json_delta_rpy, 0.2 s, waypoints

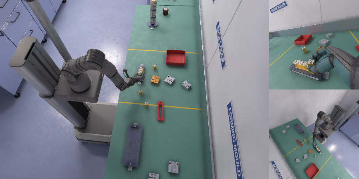R 433 158 73, -7 82 -57, 99 0 -12, 13, tips 12 26 104, 20 52 105, 5 52 105. Base. Camera 549 -554 1142, -11 48 -87, 99 12 -6

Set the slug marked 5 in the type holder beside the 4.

{"arm": {"position": {"x": 3.5, "y": 5.3, "z": -3.7}, "rotation": {"roll": 0.9, "pitch": 0.2, "yaw": 0.0}, "grip": 0.00, "thumb": {"thumb_x": 1.5, "thumb_y": 13.9, "thumb_z": -4.4}, "index": {"index_x": -0.7, "index_y": -5.5, "index_z": -1.7}, "middle": {"middle_x": -0.3, "middle_y": -6.6, "middle_z": -2.6}}}
